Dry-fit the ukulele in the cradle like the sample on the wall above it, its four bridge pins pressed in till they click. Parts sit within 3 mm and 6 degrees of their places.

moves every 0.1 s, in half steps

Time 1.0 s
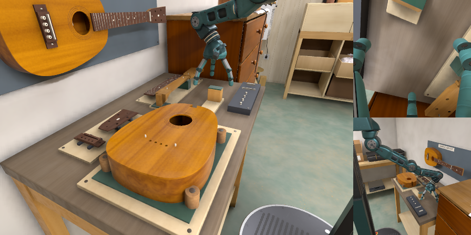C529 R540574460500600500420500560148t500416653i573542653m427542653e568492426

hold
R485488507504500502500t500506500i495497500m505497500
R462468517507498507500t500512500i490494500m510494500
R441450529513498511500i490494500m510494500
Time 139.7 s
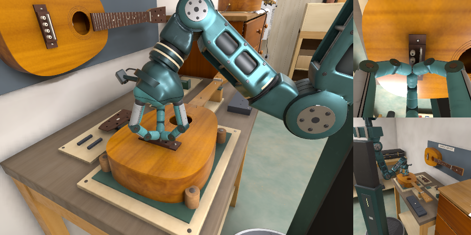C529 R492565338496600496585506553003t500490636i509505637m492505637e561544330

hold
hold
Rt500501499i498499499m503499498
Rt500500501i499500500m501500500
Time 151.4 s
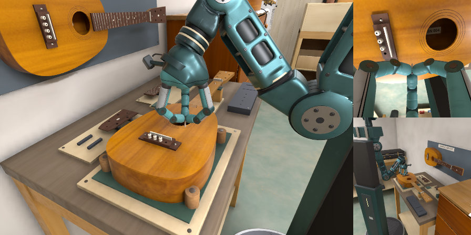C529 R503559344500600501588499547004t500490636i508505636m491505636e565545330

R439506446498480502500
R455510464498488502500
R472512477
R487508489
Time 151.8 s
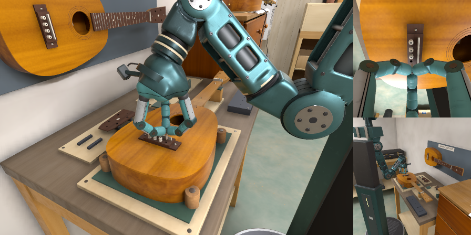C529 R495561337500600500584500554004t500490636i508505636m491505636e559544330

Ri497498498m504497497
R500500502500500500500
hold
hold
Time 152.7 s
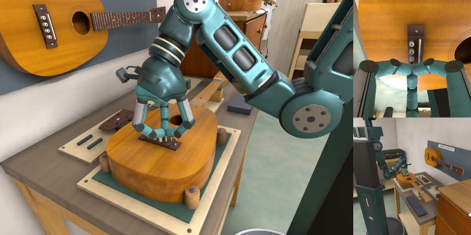C529 R495562337502600499584499554004t500490636i509505636m491505636e559543330

R500510500
R500508500
R500508500
R500510500
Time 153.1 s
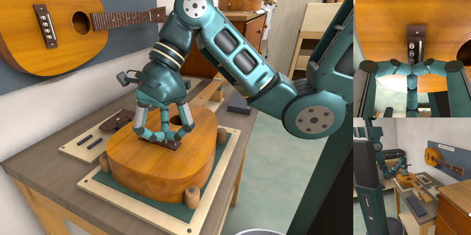C529 R495564337502600499584499553003t500490636i509505636m491505635e560544330

hold
hold
hold
Rt500501500i498499499m502498499
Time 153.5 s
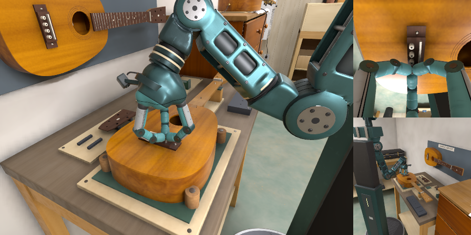C529 R495565337502600499584499553003t500490636i509505636m491505635e560544330

Rt500501500i499500500m501500500
Rt500499500i501500500m499500500
Rt500498500i502501500m498501500
Rt500497500i502501500m498501500
Rt500497500i503502500m497502500
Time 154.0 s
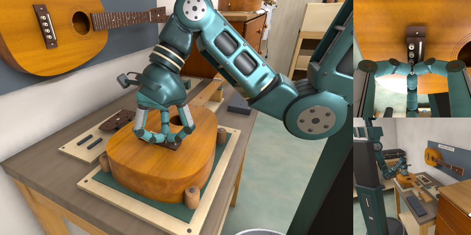C529 R495565337502600499584499553007t500488636i510506636m489506636e560544330

Rt500497500i503502500m497502500
Rt500497500
Ri502501500
hold
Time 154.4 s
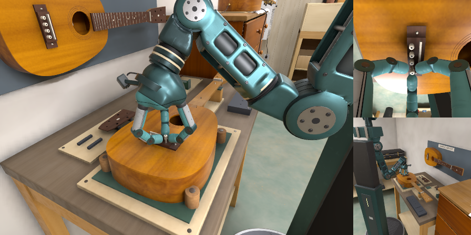C529 R495565337502600499584499553014t500485636i513508636m486508636e560544330

R500492500t500499500
R500480500
R500478500
Rm500500501
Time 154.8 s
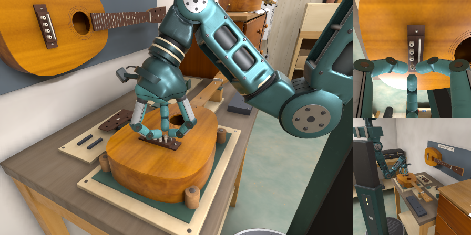C529 R495562337502600499585499553015t500484636i514508636m486508636e559543330

hold
hold
R500498498500500502500t500505500i496498500m504498500
R500498498502498504500m505497500
Ri496498500
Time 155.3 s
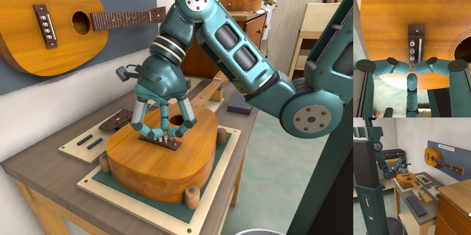C529 R495561337501600499584500554010t500487636i512507636m488507637e559544330

Rt500504500i496498500m505497500
Rt500504500i496498500m505497499
R500502500t500504500i496498500
R500506500t500504500i496498500m504498500
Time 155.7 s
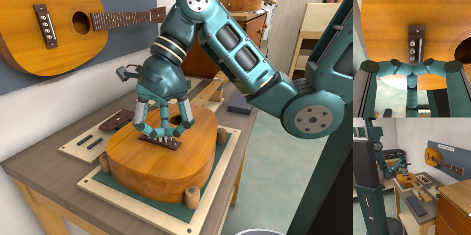C529 R495562337500600499584500554001t500491636i508505637m493504637e559544330

R502510500t500501500i499499499m502499499
R502512500t500502498i497498497m504498497
R502516500t500503498i496498497m505497497
R500520500
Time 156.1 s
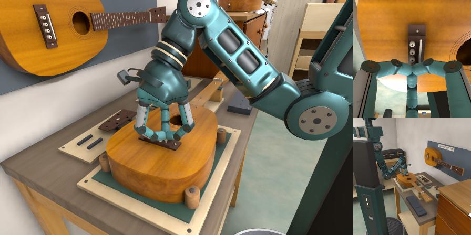C529 R495564337500600499584500554000t500492637i508505637m493504637e561544329

R500522500t500508495i489494492m511494492
R500524500t500513490i483490485m517490485
R502524500t500516487i480488481m520488481
R502524502t500515488i481489483
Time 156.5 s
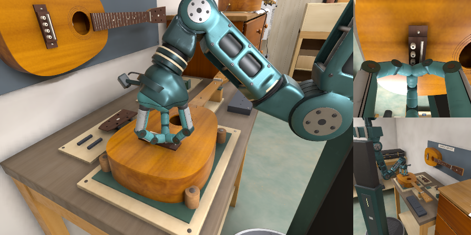C529 R495565336499600500584501554000t500492636i506504635m494503635e562544329

R502522502
R502506502
R502488502
R502466502
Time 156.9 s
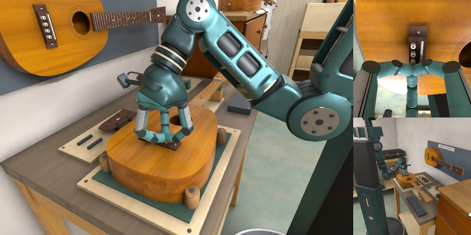C529 R494565336500600500584500554000t500493636i506503636m494503636e561544329

R502452502
R502466500
hold
hold
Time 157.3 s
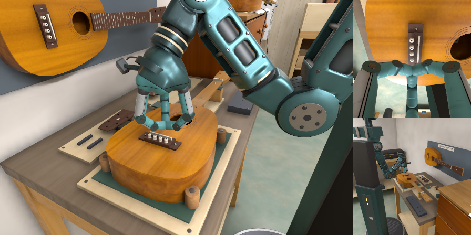C529 R495558337500600499584500554000t500493636i506503636m494503636e557543331

hold
R500500500
Rt500511491i485491487m516491486
Rt500508494i489494491m511494491
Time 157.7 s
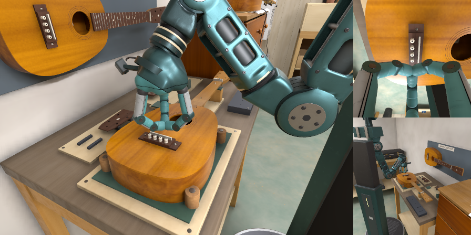C529 R495558337500600499584500554000t500493636i506503636m494503636e557543331

Rt500499503i496498500m504498500
Rt500475516i520512517m480512517
Rt500442520i546526521m456525520
Rt500436515i558533515m443533515
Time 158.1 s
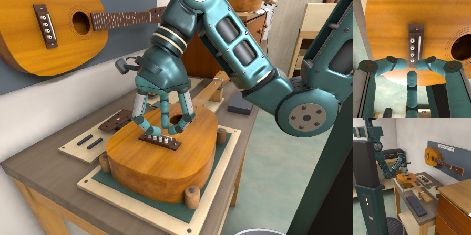C529 R495558337500600499584500554036t500471651i522512651m479512651e557543331

Rt500450503i544525504m454527504
Rt500471496i528516496m471517497
Rt500486496i516509496m483510496
Ri510506497
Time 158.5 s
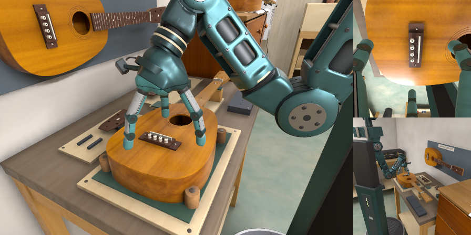C529 R495558337500600499584500554144t500417654i568539654m431540654e557543331

Rm495503498
Ri501501499m499500499 B500500495
B500500487
B500500478
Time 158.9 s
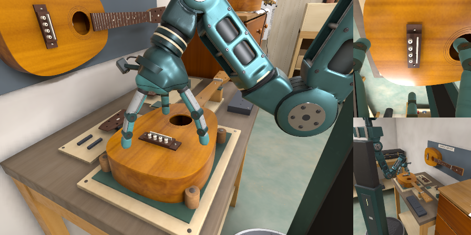C529 R495558338500600499585500553148t500415653i573542653m427542653e557543331

R500500502 B500500469
B500500460
B500500453
B500500446
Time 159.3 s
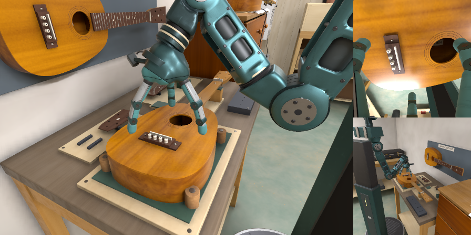C529 R497558350500600499590500543148t500415653i573542652m427542653e557543336

B500500440
B500500434
R502500502 B500500429
B500500425
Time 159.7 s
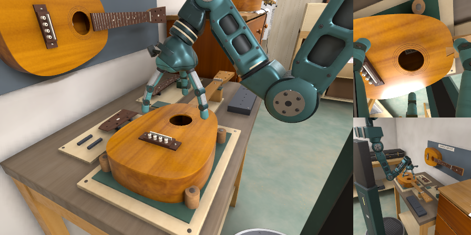C529 R503558370500600499597500524148t500415653i573542652m427542653e560543344

B500500423
B500500421
B500500420
B500500419
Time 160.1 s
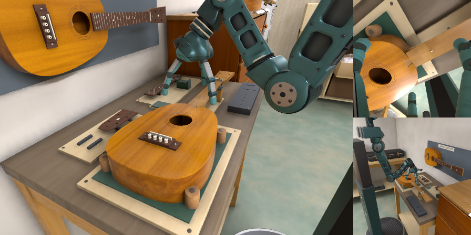C529 R515558391500600499600500500148t500415653i573542652m427542653e564543352

B501500420
B501500423
B500500426
B500500430
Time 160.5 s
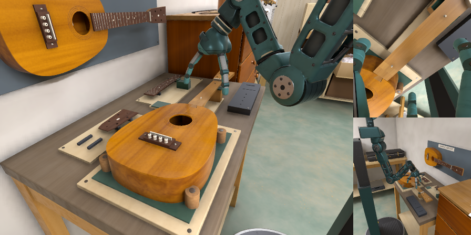C529 R532558409500600499597500476148t500415653i573542652m427542653e570543359

B500500435
B500500441
R498500500 B500500448
B500500456
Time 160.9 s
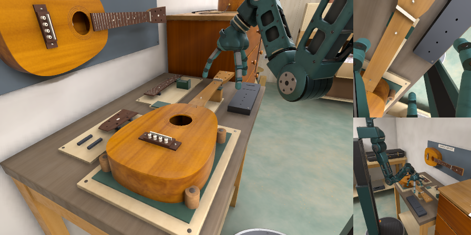C529 R548558419499600499591500459148t500415653i573542652m427542653e576543363

B500500464
B500500472
B500500480
R498500498 B500500489
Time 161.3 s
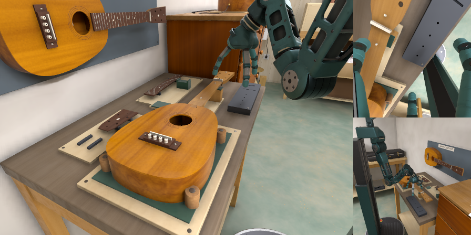C529 R556558423499600499587500450148t500415653i573542652m427542653e579543365

hold
hold
hold
R487500507t500506500i496497500m504498500 B500500500
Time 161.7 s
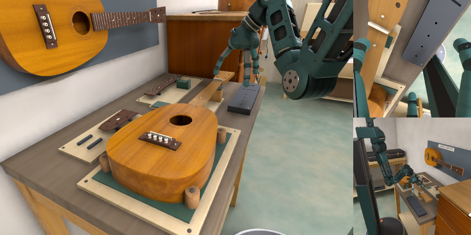C529 R556558423500600499587500450148t500415653i573542652m427542653e579543365

R472502518t500511500i491495500m509495500
R453504530500498500500t500512500i490494500m510494500
R438504539t500510500i490494500m509495500
R426504546500498500500t500506500i490494500m509495500
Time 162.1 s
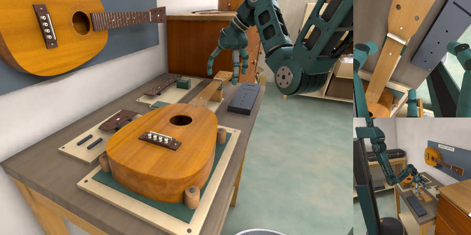C529 R547559429500600499587500451127t500428653i562536653m438536653e575541370

R419504551500496500500t500505500i490494500m509495500
R417504553502496500500t500505500i490494500m509495500
R417504553t500506500i490494500m509495500
R415504551502498500500t500507500i490494500m509495500
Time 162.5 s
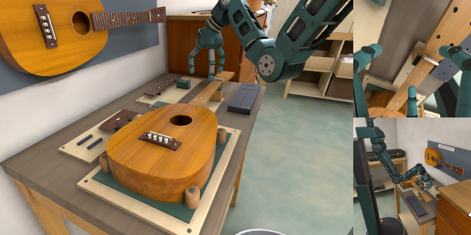C529 R529560441500600499588499453106t500435653i550529653m448530653e566536381

R415504551502496500500t500508500i490494500m509495500
R417504553t500508500i496498500m509495500
R419504553502498502500t500509500i496498500m504498500
R425504548502498502500t500509500m504498500
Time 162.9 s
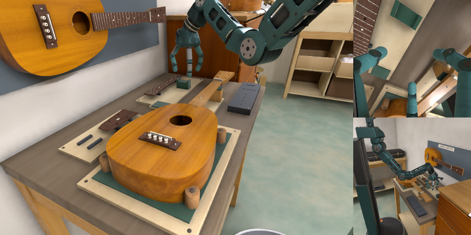C529 R510561452501600499589499454086t500445653i543525653m457525653e556527391

R436504540502498502500t500508500
R453502530502498502500t500503499i491495498m510494498
R470502519t500501500i499500500m501499500
R485500511t500501500
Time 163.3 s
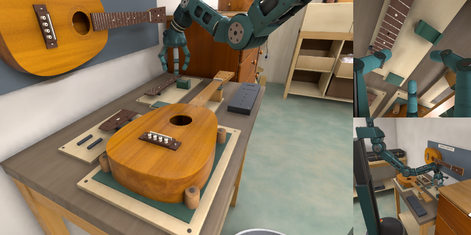C529 R499562459500600499590499456073t500451652i537521652m463521652e549519397

Rt500502500
Rm498501500
hold
hold
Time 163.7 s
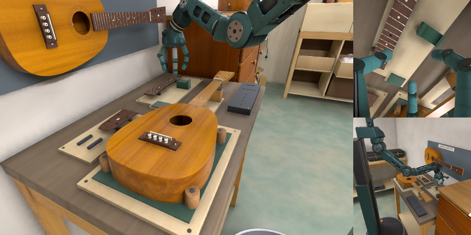C529 R498561459500600500590500456077t500453652i540523653m460523653e549518397

R500506500
R500520500e500518500
R500534500e500534500
R500540500e500540500
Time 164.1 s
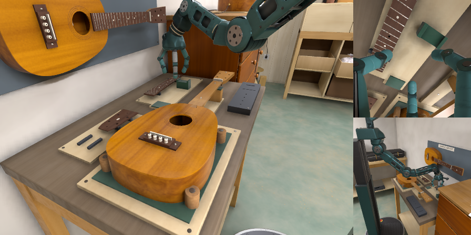C529 R499566459500600500590500456077t500453652i540523653m460523653e549522397

R500534500e498538502
R500524500e498528502
hold
hold
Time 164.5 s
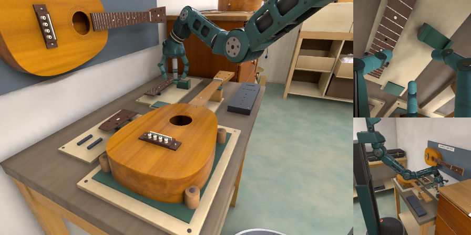C529 R498571459500600500590500456077t500453652i540523653m460523653e549528397

hold
hold
hold
R487504509
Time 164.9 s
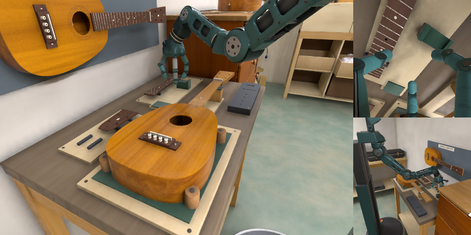C529 R498571460500600500590500456077t500453652i540523653m460523653e549528397

R472508522
R459510532500498498500
R452514538
R461520531
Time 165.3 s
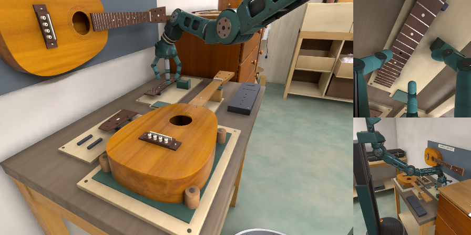C529 R489574467501600499590499456077t500453652i540523653m460523653e543517403

R476526518
R491530507
R498532502
R500530500
